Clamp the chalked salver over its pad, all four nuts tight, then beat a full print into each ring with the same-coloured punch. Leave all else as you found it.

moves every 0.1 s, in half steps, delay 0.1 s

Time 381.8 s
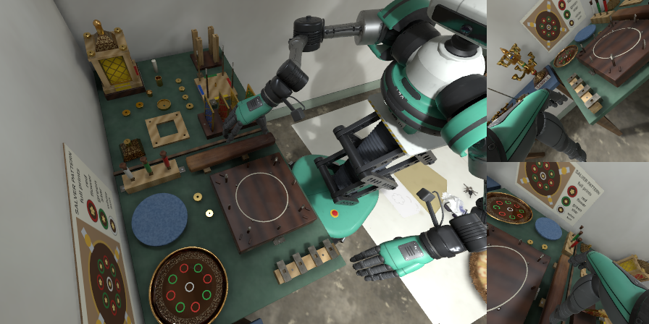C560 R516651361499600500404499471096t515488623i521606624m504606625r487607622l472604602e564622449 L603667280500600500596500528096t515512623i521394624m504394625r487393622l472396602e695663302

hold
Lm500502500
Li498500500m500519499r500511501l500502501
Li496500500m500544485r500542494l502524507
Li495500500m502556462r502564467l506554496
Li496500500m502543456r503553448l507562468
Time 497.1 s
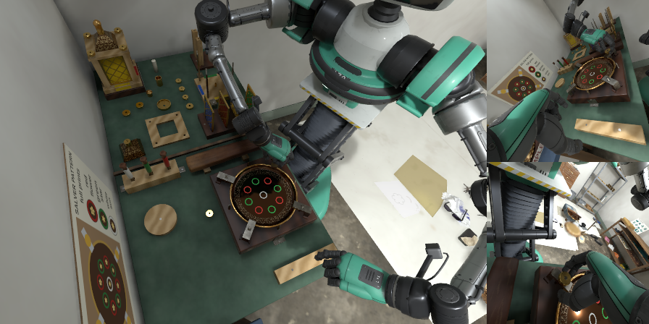C560 R542674354500600500600500491033t516525624i526574626m507572625r490540566l479539559e486608428 L569657270485598509584518449048t515496625i515411625m506456574r491460566l479461559e658617303

Rt499499500i498496499m499498500
R501496504m500501501
Ri500499500m501502501
R502496501t500496500i501503500m500505500
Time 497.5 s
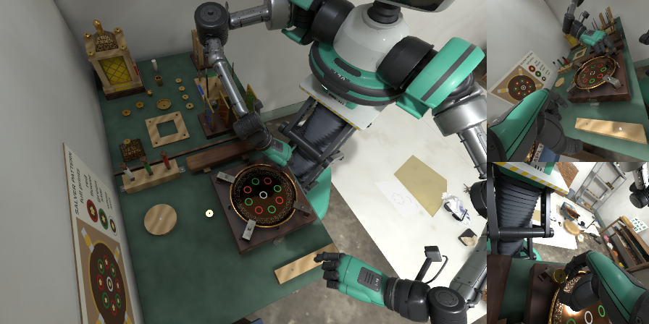C560 R542675352500600500599500490030t515524624i523570625m506568625r490540566l479539559e487608426 L568657270485598509584518449048t515496625i515411625m506456574r491460566l479461559e658617303

R500486500t500491500i501509500m500510500
R494470505t500486500i501517499m500515500
R476456524t500485500i500516500m500515500e489474534
R454450546500502500500t500490500i500509500e484472562
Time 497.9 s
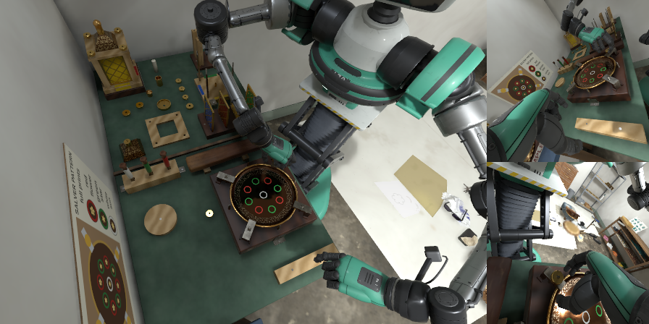C560 R541671353500600500599500490052t515514624i524582625m506580625r490540566l479539559e486607427 L568657270485598509584518449048t515496625i515411625m506456574r491460566l479461559e658617303

R436450564500504500500e483474587
R425458573500506500500e487480594
R421466576e494484599
R419472577501504498500e501490595
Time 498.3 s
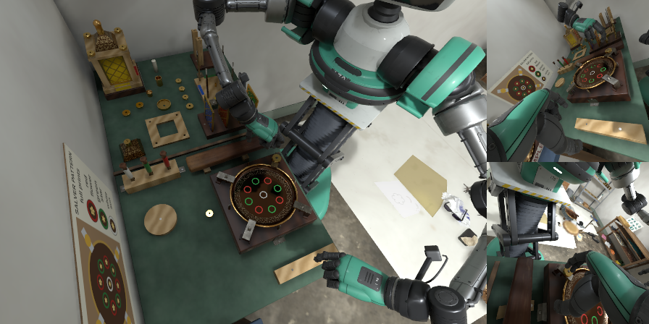C560 R528661366499600499599501486066t515506624i524588625m506587625r490540566l479539559e483602443 L568657270485598509584518449048t515496625i515411625m506456574r491460566l479461559e658616303

R418480579503504499500e508492595
R417492583502506501500e514498588
R418496581502506501500e518498583
R418500581e521500578
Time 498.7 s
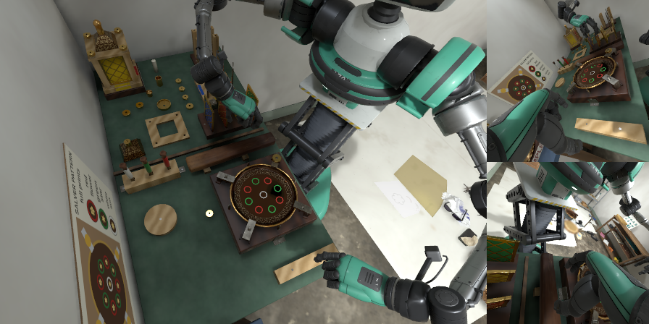C560 R513658379500600499599500484066t515506624i524588625m506587625r490540566l479539559e484600462 L568657270485598509584518449048t515496625i515411625m506456574r491460566l479461559e658616303

R418502581502504501500e524502570
R416500580502506501500e526500565
R416500580502506501500e524502552
R416500580502504501500e522500545
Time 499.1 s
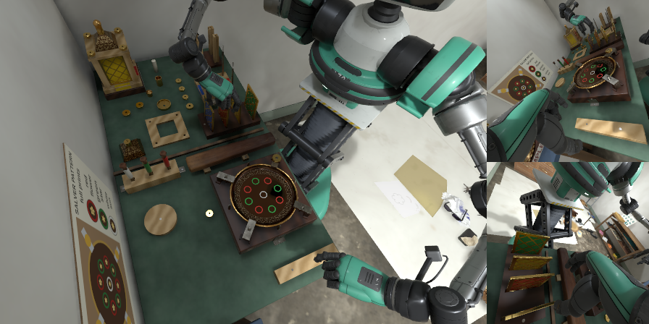C560 R494658398500600499598500479066t515506624i524588625m506587625r490540566l479539559e489600477 L568657270485598509584518449048t515496625i515411625m506456574r491460566l479461559e658616303

R416500580502504501500
R416500580500504500500
R418500581500506500500
R418502579502506501500
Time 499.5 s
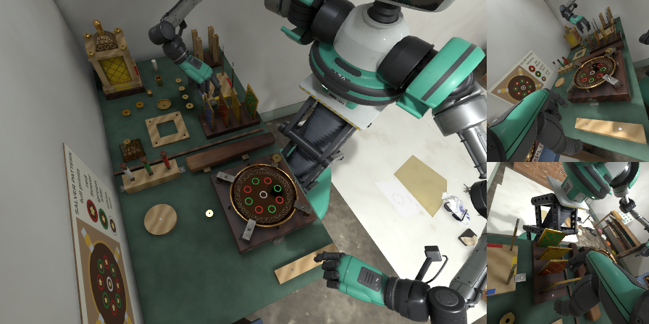C560 R476658414500600499597500476066t515506624i524588625m506587625r490540566l479539559e493600486 L568657270485598509584518449048t515496625i515411625m506456574r491460566l479461559e658617303

R421512576502504501500
R429530566502504501500
R455564542
R482596517
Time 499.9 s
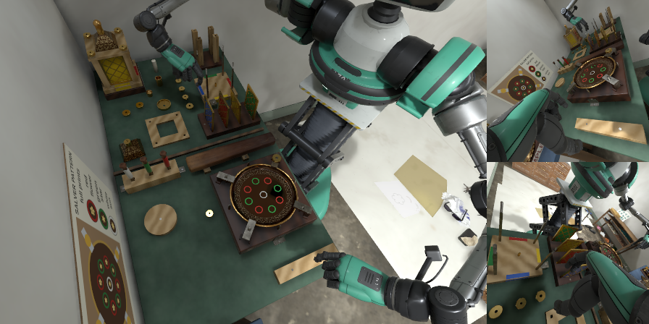C560 R461662428500600499596499472066t515506624i524587625m506587625r490540566l479539559e495601488 L568657270485598509584518449048t515496625i515411625m506456574r491460566l479461559e658617303

R497610501
R501602498
R500576500e490510480
R500550500e492504485
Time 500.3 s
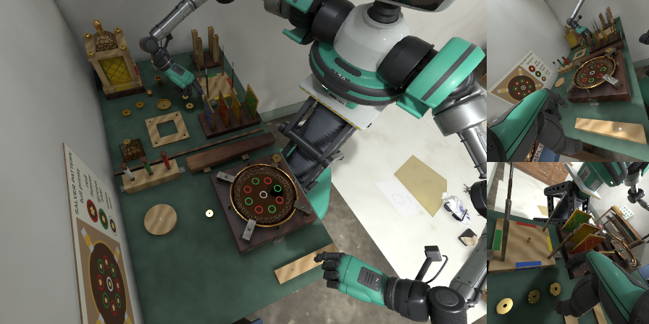C560 R460683429501600500596500473066t515506624i524587625m506587625r490540566l479539559e492605484 L568657270485598509584518449048t515496625i515411625m506456574r491460566l479461559e658617303

R501522498
R502508501
hold
hold
R497512495t500505500i500497500m500497500
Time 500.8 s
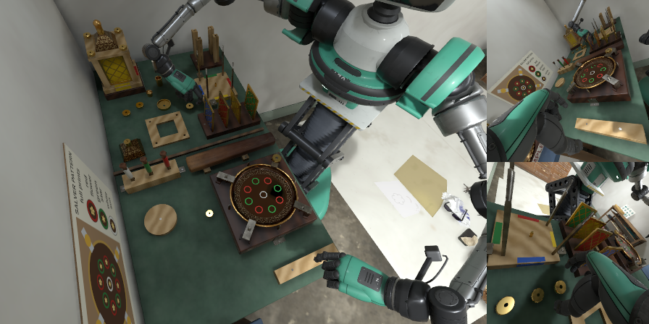C560 R460688429500600500596500473066t515506624i524587625m506587625r490540566l479539559e491605482 L568657270485598509584518449048t515496625i515411625m506456574r491460566l479461559e658617303

R497526491t500510500i500491500m500492500
R499536491t500513500i500488500m500488500
R497534495t500512500i500488500m500488500
R499528497t500510500i500488500m500488500
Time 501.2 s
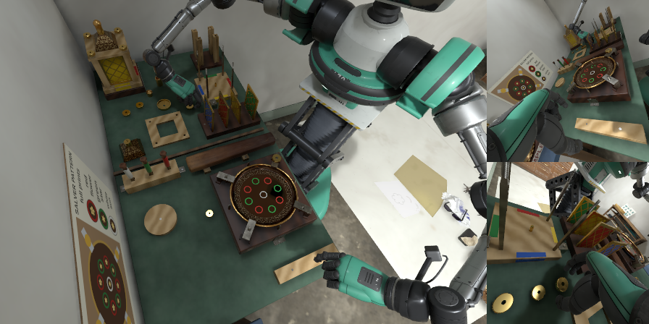C560 R459693428500600500596500473047t515517624i524578625m506578625r490540566l479539559e490607479 L568657270485598509584518449048t515496625i515411625m506456574r491460566l479461559e658617303

R500518500t500509500i500488500m500488500
Rt500509500i500488500m500488500
Rt500509500i500495500m500495500
Rt500499500i500499500m500499500
